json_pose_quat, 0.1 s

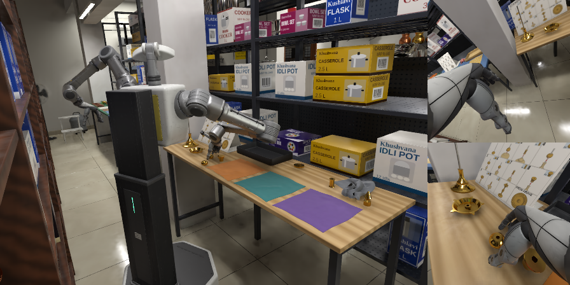R 452 -23 26, -7 41 -91, 99 17 0, 46, tips 12 8 134, 17 93 135, 7 47 80, -11 43 71. L 100 652 270, 0 0 -100, -100 0 0, 104, tips 9 10 133, 25 -112 135, 7 -113 135, -11 -113 131. Base. Camera -915 -985 597, 79 54 -28, 55 -83 -6
{"right": {"position": [0.452, -0.023, 0.026], "rotation": [0.165, -0.629, -0.747, -0.138], "gripper": 0.046, "thumb": [0.012, 0.008, 0.134], "index": [0.017, 0.093, 0.135], "middle": [0.007, 0.047, 0.080], "ring": [-0.011, 0.043, 0.071]}, "left": {"position": [0.100, 0.652, 0.270], "rotation": [0.001, 0.707, -0.707, 0.000], "gripper": 0.104, "thumb": [0.009, 0.010, 0.133], "index": [0.025, -0.112, 0.135], "middle": [0.007, -0.113, 0.135], "ring": [-0.011, -0.113, 0.131]}, "base": [0.000, 0.000, 0.000]}

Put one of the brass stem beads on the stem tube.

{"right": {"position": [0.452, -0.023, 0.020], "rotation": [0.165, -0.630, -0.746, -0.139], "thumb": [0.012, 0.009, 0.134], "middle": [0.007, 0.047, 0.079]}}
